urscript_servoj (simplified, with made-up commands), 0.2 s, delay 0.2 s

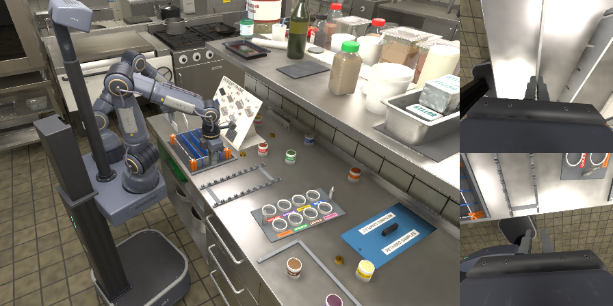R joints 75 -16 34 116 -6 65 -21, 261 -401 252, 1 0 -100, -29 -96 0, 18. L joints -12 52 -35 85 9 45 59, 533 287 43, 0 0 -100, 97 -25 0, 3. Torso joints 580. Base. Camera -381 -1156 1009, 57 58 -59, 71 -70 0
right: servoj([1.3030, -0.2868, 0.6009, 2.0168, -0.1087, 1.1302, -0.3699])
right: rq_move(213)
left: servoj([-0.2053, 0.9023, -0.6041, 1.4821, 0.1656, 0.7931, 1.0225])
left: rq_move(248)
set_torso([0.580])
set_base([0.000, 0.000, 0.0000])

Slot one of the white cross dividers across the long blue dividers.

right: servoj([1.3029, -0.2872, 0.5999, 2.0173, -0.1082, 1.1300, -0.3710])
left: servoj([-0.2233, 0.8725, -0.6160, 1.4833, 0.1561, 0.8239, 1.0282])
left: rq_move(254)
set_base([0.000, 0.000, -0.0002])
